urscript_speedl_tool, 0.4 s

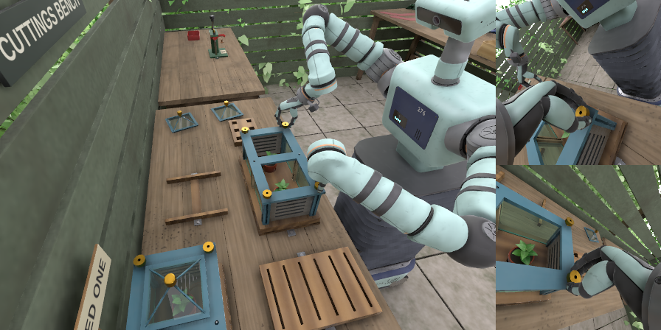R 132 522 758, 0 100 -1, -91 0 41, 18, tips 12 24 104, 20 55 105, 5 55 105. L 195 522 462, 1 100 0, -25 0 -97, 17, tips 14 -25 104, 20 -54 106, 5 -55 105. Base. Camera 690, -1 69 72, 100 1 0

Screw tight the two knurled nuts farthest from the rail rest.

speedl(in_tool([0.000, 0.001, 0.002, 0.00, 0.01, 2.15]), a=5) # right
rq_move(245) # right
set_thumb([0.000, 0.000, 0.000]) # right
set_index([-0.001, -0.002, 0.001]) # right
set_middle([0.000, -0.003, 0.001]) # right
speedl(in_tool([-0.002, 0.000, -0.001, 0.00, -0.02, 2.15]), a=5) # left
rq_move(248) # left
set_thumb([0.000, 0.000, 0.000]) # left
set_index([0.000, 0.000, 0.000]) # left
set_middle([0.000, 0.000, 0.000]) # left
set_base([0.000, 0.000, 0.000])
